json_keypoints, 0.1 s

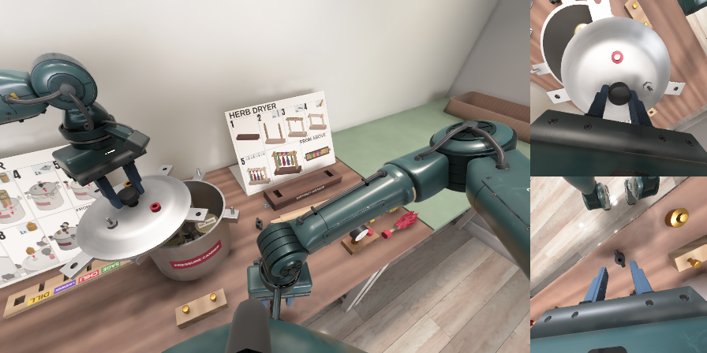R 285 -38 71, 0 0 -100, -4 100 0, 39. L 422 248 268, -3 1 -100, -83 56 3, 35. Base. Camera 116 -3 569, 75 -4 -66, -6 -100 0
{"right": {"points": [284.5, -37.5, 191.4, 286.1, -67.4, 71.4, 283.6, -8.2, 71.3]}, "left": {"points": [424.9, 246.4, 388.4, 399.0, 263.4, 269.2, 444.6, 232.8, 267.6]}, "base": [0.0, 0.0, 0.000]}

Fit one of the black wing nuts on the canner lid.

{"right": {"points": [283.0, -38.6, 192.0, 284.8, -68.3, 72.0, 282.4, -9.1, 71.9]}, "left": {"points": [460.9, 204.0, 396.4, 451.0, 210.6, 276.6, 467.6, 199.4, 276.3]}}
